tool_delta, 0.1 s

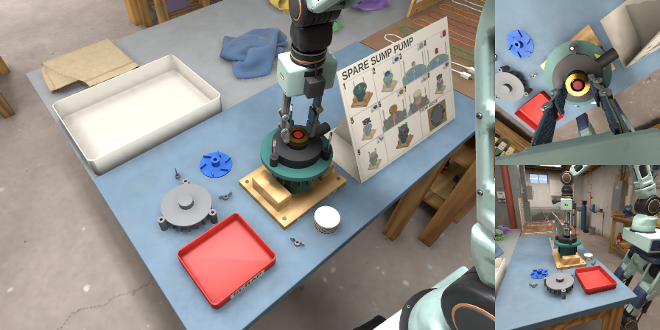R 98 526 545, -1 100 1, 96 0 29, 46. Base. Camera 724, -2 76 65, 100 3 0

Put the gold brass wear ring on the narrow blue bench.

R500500496500500500491
